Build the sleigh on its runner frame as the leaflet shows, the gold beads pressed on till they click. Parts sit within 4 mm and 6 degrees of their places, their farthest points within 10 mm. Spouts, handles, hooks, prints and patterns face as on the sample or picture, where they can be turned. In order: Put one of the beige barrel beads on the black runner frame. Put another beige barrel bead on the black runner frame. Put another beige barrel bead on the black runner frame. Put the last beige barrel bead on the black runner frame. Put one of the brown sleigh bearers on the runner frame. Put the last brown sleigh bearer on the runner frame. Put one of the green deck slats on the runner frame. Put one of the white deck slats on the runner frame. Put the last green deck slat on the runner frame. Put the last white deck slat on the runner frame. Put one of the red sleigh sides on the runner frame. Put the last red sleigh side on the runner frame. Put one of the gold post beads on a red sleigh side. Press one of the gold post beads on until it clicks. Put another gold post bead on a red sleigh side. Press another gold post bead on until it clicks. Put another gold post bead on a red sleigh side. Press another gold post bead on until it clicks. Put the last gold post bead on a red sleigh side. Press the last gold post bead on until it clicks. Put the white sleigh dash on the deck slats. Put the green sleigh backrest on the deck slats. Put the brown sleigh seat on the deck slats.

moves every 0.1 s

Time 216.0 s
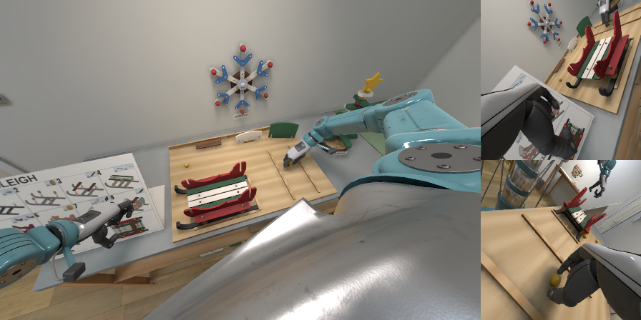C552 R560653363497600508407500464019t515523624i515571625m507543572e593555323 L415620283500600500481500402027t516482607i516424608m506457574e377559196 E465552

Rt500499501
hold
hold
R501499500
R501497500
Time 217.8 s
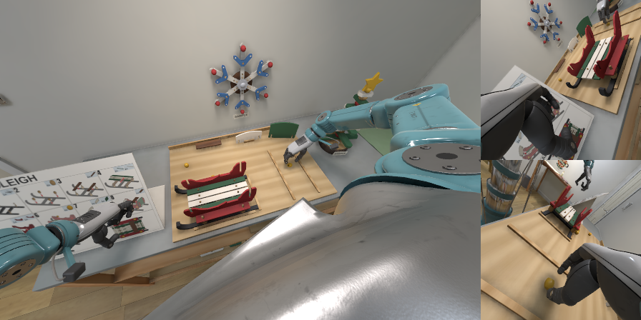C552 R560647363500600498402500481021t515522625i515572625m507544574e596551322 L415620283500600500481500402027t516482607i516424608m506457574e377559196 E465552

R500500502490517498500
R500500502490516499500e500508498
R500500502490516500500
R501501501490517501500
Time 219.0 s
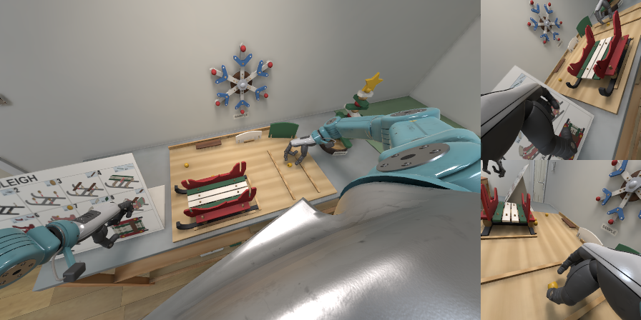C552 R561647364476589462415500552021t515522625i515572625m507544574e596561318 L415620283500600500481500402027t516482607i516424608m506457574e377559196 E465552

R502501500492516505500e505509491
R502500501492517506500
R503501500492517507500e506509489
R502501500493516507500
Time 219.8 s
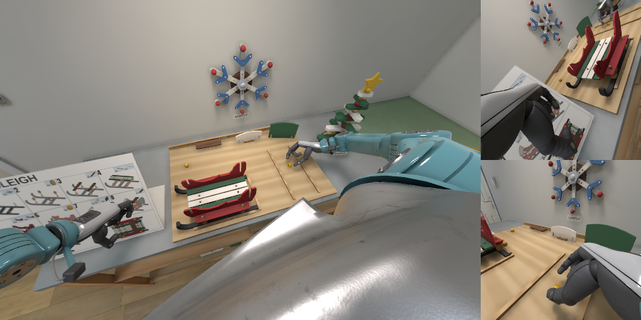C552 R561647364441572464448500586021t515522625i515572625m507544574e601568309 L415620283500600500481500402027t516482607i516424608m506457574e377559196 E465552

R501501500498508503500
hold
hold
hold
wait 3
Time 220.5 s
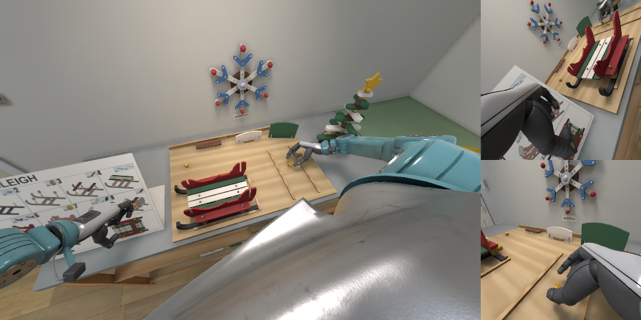C552 R561647364438571466452500588021t515522625i515572625m507544574e602569307 L415620283500600500481500402027t516482607i516424608m506457574e377559196 E465552

R500505499500502501500
R500511499500503501500
R500514499500503501500e494516495
R500513500500501500500t500504500i500498500e492516496
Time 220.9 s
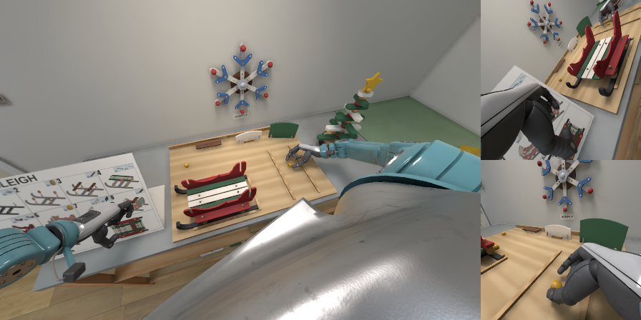C552 R561651364436570468455500589021t515522625i515572625m507544574e601573305 L415620283500600500481500402027t516482607i516424608m506457574e377559196 E465552

R500511500e492513498
R500507500t500506499i500495499m500500498e493509500
R500504500t500501500i500499500m499500500
Rt500504499i500497499m499500500
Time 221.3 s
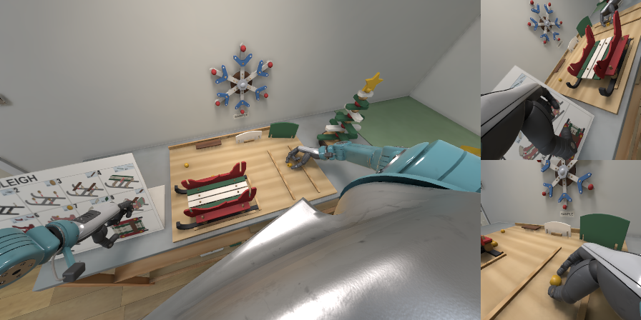C552 R561654364436570468455500589014t515527624i516568625m506544573e598577305 L415620283500600500481500402027t516482607i516424608m506457574e377559196 E465552

Rt500499500i500500501m500500501
Rt500502500i500499500
Rt500503500i500497500m500500498
Rm500500501
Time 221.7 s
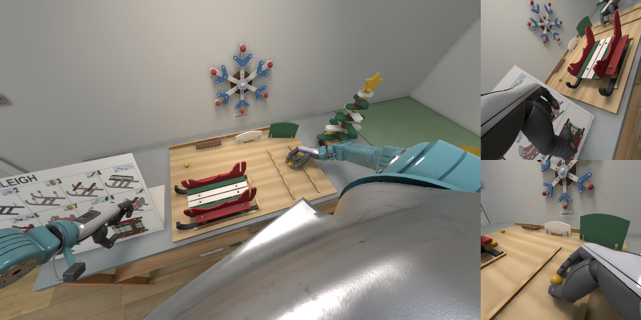C552 R561654364437570468455500589012t515529624i516567625m506544573e598577305 L415620283500600500481500402027t516482607i516424608m506457574e377559196 E465552

Rt500504500i500496500
hold
Rt500501500i500499500
Rt500503499i500497499m500500497
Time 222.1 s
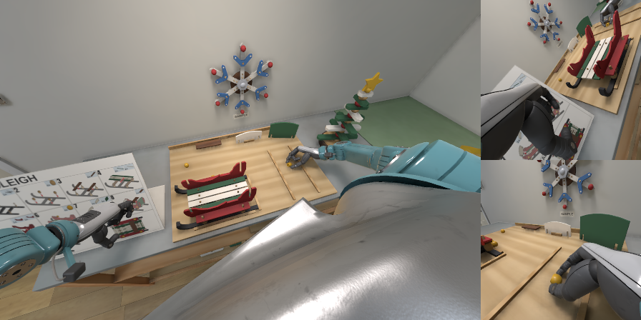C552 R561654364437570468455500589009t515531625i516565625m506543574e598577305 L415620283500600500481500402027t516482607i516424608m506457574e377559196 E465552

Rt500505499i500495499
Rm500500497
Rm500500497
Rm500500497
Rm500500497
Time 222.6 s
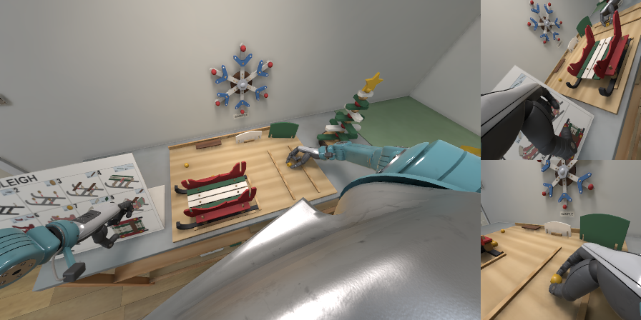C552 R561654364437570468455500589008t515531624i515564625m507544569e598577305 L415620283500600500481500402027t516482607i516424608m506457574e377559196 E465552

Re499504497
Re498509493
Re497511492
Re496511492
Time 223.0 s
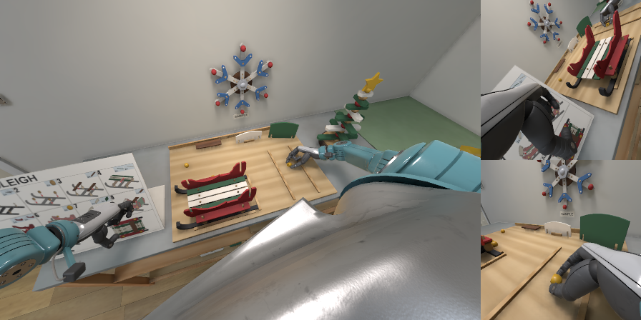C552 R561654364437570468455500589008t515531624i515564625m507544568e597580303 L415620283500600500481500402027t516482607i516424608m506457574e377559196 E465552

Re495511492
Re494512493
Re493512493
Re493512494
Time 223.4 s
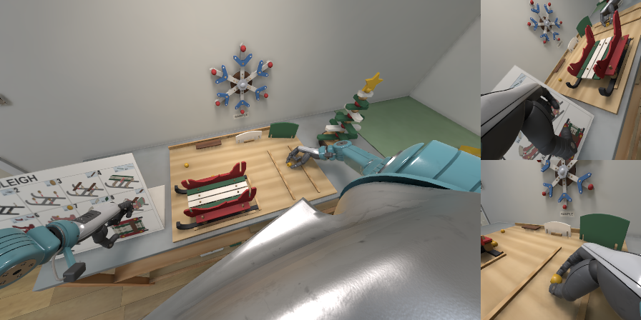C552 R561654364436570468455500589008t515531624i515564625m507544568e595585300 L415620283500600500481500402027t516482607i516424608m506457574e377559196 E465552

Re492512494
R499498500502500496500e499509488
R499493500505500491500
R499490499507500487500
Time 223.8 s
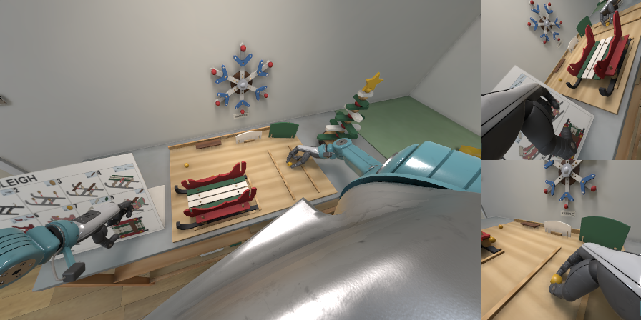C552 R561653364443577472455500589008t515531624i515564625m507544568e595588294 L415620283500600500481500402027t516482607i516424608m506457574e377559195 E465552

R498491499507500486500
R497493499507500486500
R497495499507500486500
R497496498507500486500
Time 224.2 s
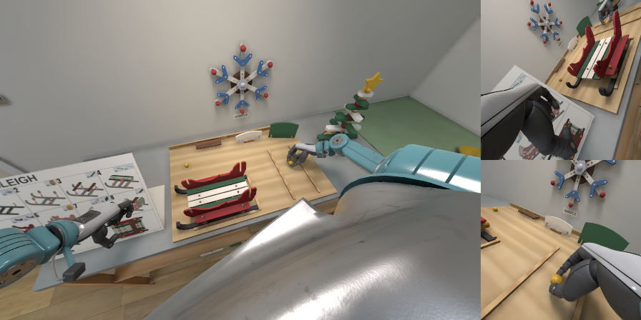C552 R561650364461590480455500589008t515531624i515564625m507544568e604582288 L415620283500600500481500402027t516482607i516424608m506457574e377559195 E465552

R498498498507500486500
R498499499507500487500
R497499499507500487500
R497499499507500486500
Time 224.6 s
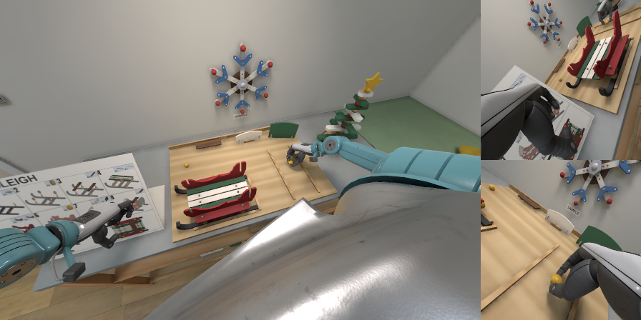C552 R560650364481598490455500589008t515531624i515564625m507544568e609575288 L415620283500600500481500402027t516482607i516424608m506457574e377559196 E465552

R497500498507500486500
R497500498507500486500
R497500499508500486500
R498499500508500486500
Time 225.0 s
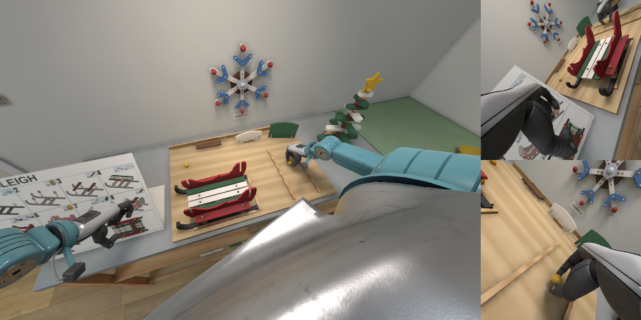C552 R560650364501600501455500589008t515531624i515564625m507544568e609577285 L415620283500600500481500402027t516482607i516424608m506457574e377559196 E465552

R498500499507500485500
R498501499507500485500
R498501499507500486500
R498501499507500486500
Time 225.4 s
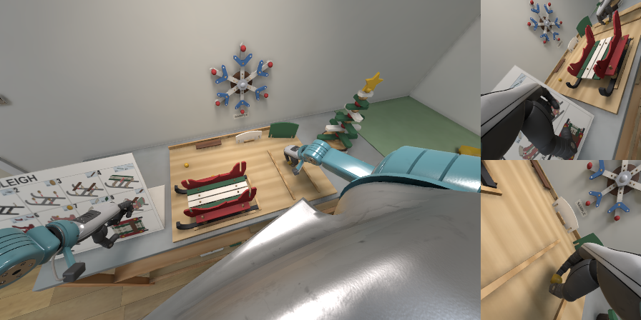C552 R560650364520598510455500589008t515531624i515564625m507544568e604585282 L415620283500600500481500402027t516482607i516424608m506457574e377559196 E465552

R498501499508500485500
R497501499508500485500
R498501499507500486500
R498501499507500486500
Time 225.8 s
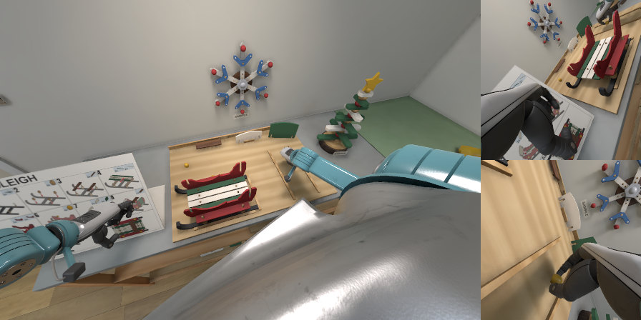C552 R560650364542588521455500589008t515531624i515564625m507544568e598591279 L415620283500600500481500402027t516482607i516424608m506457574e377559196 E465552

R498502498507500486500
R498502499507500486500
R498504499507500485500
R498506499507500485500
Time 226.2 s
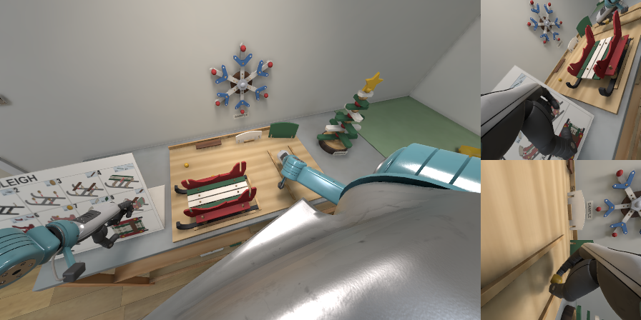C552 R559651363560575530455500590008t515531624i515564625m507544568e592597277 L415620283500600500481500402027t516482607i516424608m506457574e377559196 E465552

R498507499507500486500
R498506499507500486500
R499507499507500486500
R499505499506500490500
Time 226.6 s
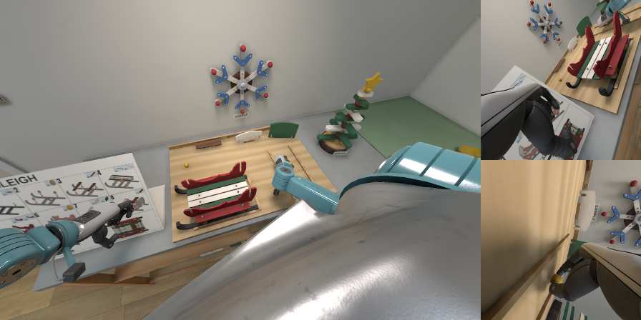C552 R559653363573558536456500590008t515531624i515564625m507544568e585601276 L415620283500600500481500402027t516482607i516424608m506457574e377559196 E465552

R499502500503500495500
hold
hold
hold
R500502500
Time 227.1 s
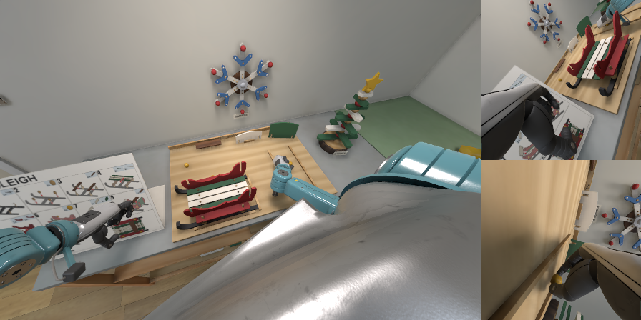C552 R559653363575555537456500590008t515531624i515564625m507544568e584602276 L415620283500600500481500402027t516482607i516424608m506457574e377559196 E465552

R500504500
R500504500
hold
R500501500
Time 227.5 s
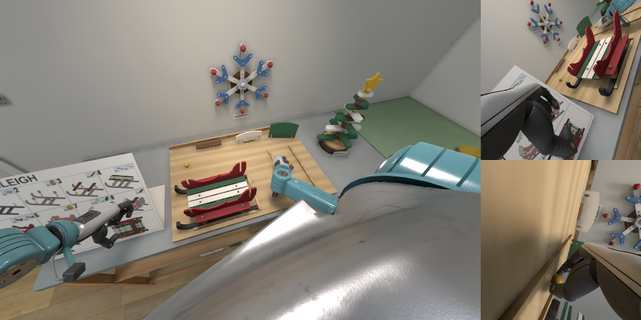C552 R559655363575555537456500590008t515531624i515564625m507544568e583603276 L415620283500600500481500402027t516482607i516424608m506457574e377559196 E465552

hold
R500501500
hold
hold
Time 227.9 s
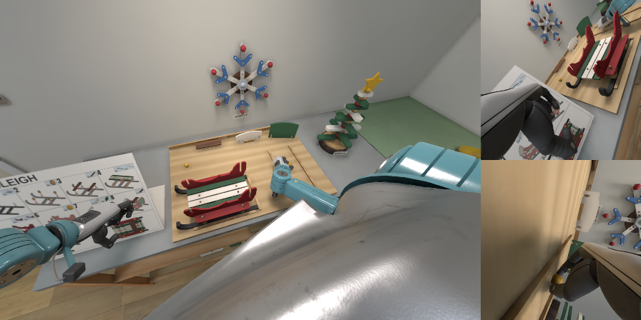C552 R559655363575555537456500590008t514531624i515564625m507544568e583603276 L415620283500600500481500402027t516482607i516424608m506457574e377559196 E465552

Rt500502499i500498499
Rt501500500i500499500
Rt500499500i500501500
Rt500498500i500502500
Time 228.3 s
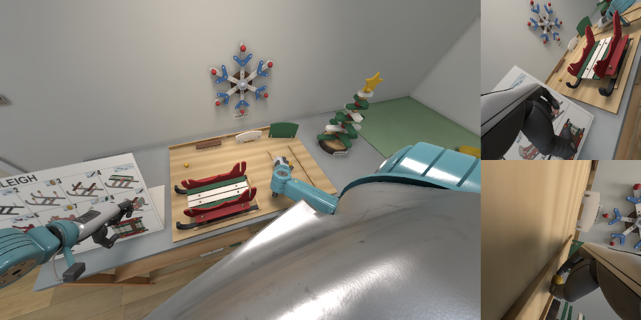C552 R559655363575555537456500590009t514530624i515565625m507544568e583603276 L415620283500600500481500402027t516482607i516424608m506457574e377559196 E465552

Rt500498500i500503500
Rt500497500i500503500
Rt500492500i500506500m500500502
Rt501493500m500499503
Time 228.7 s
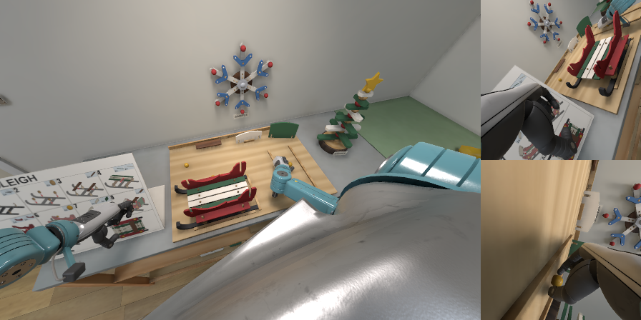C552 R559655363575555537456500590018t514524624i515571625m507543569e583603276 L415620283500600500481500402027t516482607i516424608m506457574e377559196 E465552

Ri500503500m500499504
Rm500500504
Rm500501503
hold
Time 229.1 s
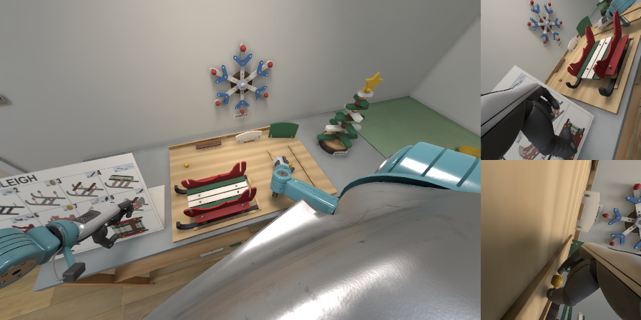C552 R559655363575555537456500590022t515522624i515572625m507543573e583603276 L415620283500600500481500402027t516482607i516424608m506457574e377559196 E465552

hold
Rm500500501
R500499500
R500497500
R500493500
R500490500
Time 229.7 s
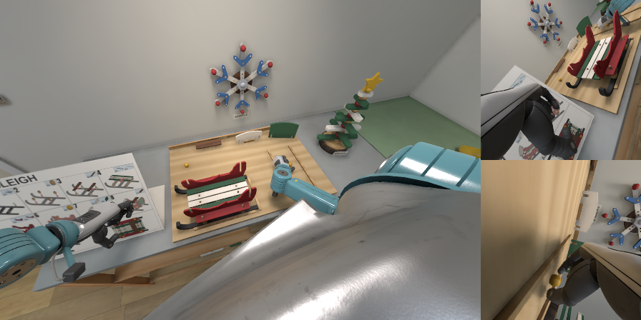C552 R559653363575555537455500590022t515522624i515572625m507543574e583602276 L415620283500600500481500402027t516482607i516424608m506457574e377559196 E465552

R501489500498499504500
R502490500494499510500
R503491501492499514500
R503492501491498515500
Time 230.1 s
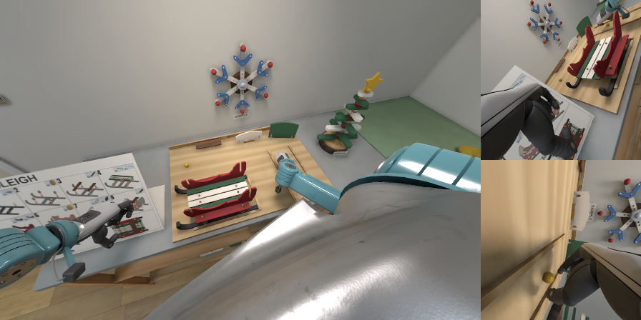C552 R559649363567567534454500589022t515522624i515572625m507543574e589599276 L415620283500600500481500402027t516482607i516424608m506457574e377559196 E465552

R503492501491498516500
R503492501491498516500
R503493501491499516500e521481507
R503496501491499516500e520480508
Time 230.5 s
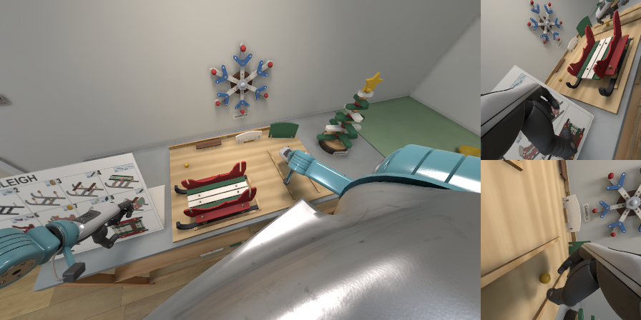C552 R560647363548584525452501588022t515522624i515572625m507543574e598592278 L415620283500600500481500402027t516482607i516424608m506457574e377559196 E465552

R502498501491498516500
R502499501491498516500
R502499501491498516500
R502500501491498516500
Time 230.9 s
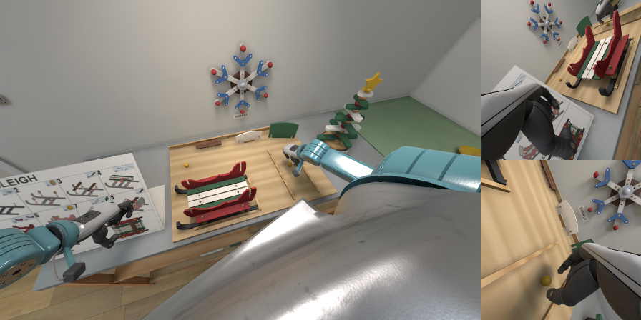C552 R560647363526595515449501586022t515522624i515572625m507543574e605584281 L415620283500600500481500402027t516482607i516424608m506457574e377559196 E465552

R502499501493499512500
R501499501497500506500
hold
hold
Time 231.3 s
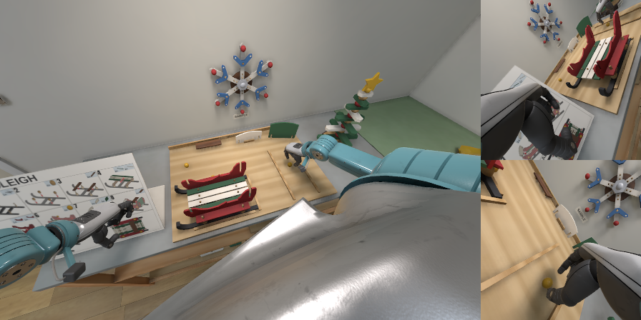C552 R560647363515598509448500586022t515522624i515572625m507543574e608579283 L415620283500600500481500402027t516482607i516424608m506457574e377559196 E465552

hold
Rt500496501i500505501m499500504
Rt500486502i501513502m499504521
Rt500475501i503522501m498525543
Rt500473498i507525498m499549544
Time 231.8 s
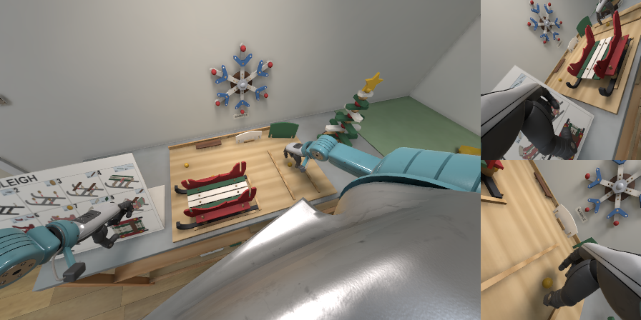C552 R560647363515598509448500586045t515508626i516587627m505548599e608580283 L415620283500600500481500402027t516482607i516424608m506457574e377559196 E465552

Rt500480497i506519497m500557526
Ri505511497m502535506
Ri503504499m502518500
hold
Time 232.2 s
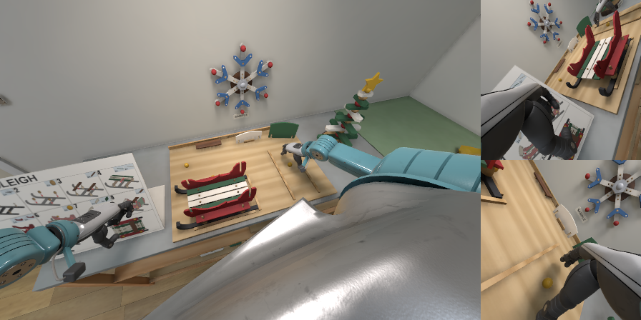C552 R560647363515598509448500586096t515489623i523604625m505601625e608580283 L415620283500600500481500402027t516482607i516424608m506457574e377559196 E465552

hold
hold
Rt500506502i500498501m500499500
Rt500512502i500492501m500493500
Rt500515501i500489501m500489500
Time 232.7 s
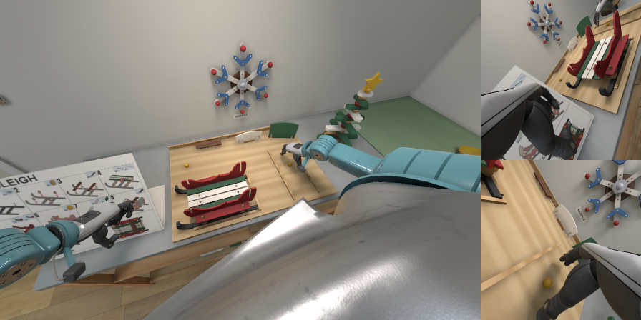C552 R560647363515598509448500586095t515493625i524602625m506604626e608580283 L415620283500600500481500402027t516482607i516424608m506457574e377559196 E465552

Rt500511500i500488500m500489500
Rt500508500i500489500m500489500
Rt500510500i500489500m500488500
Rt500512500i500489500m500488500
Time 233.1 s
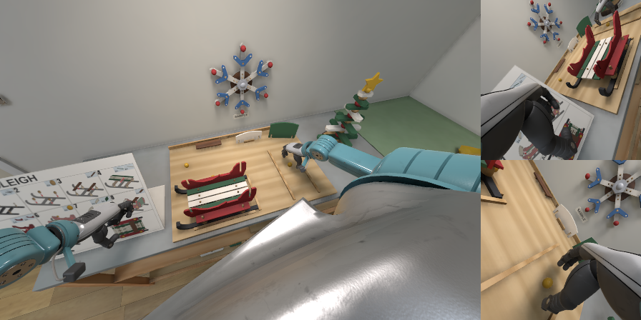C552 R560647363515598509448500586065t515507625i524586626m506588626e608580283 L415620283500600500481500402027t516482607i516424608m506457574e377559196 E465552

Rt500510500i500489500m500488500
Rt500509500i500490500m500488500
Rt500502500i500495500m500494500
Rt500502500i500496500m500496500
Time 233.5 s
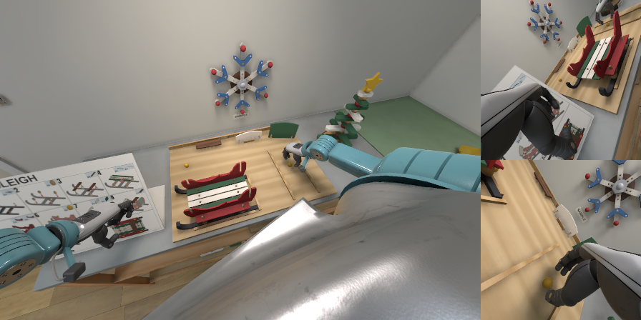C552 R560647363515598509448500586042t515518625i524575626m506575626e608580283 L415620283500600500481500402027t516482607i516424608m506457574e377559196 E465552

Rt500501499m500498499
Rt501510498i499494499m500494498
Rt500501500i500499500m500499500
Rt500500501i500501500
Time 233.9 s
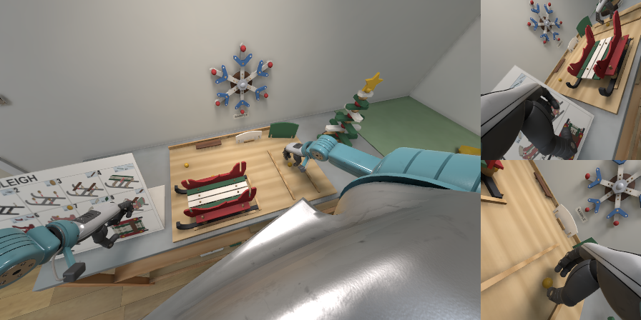C552 R560647363515598509448500586032t516524624i523570625m506570624e608580283 L415620283500600500481500402027t516482607i516424608m506457574e377559196 E465552

Rt499498501
hold
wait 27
R500506501
R501511502
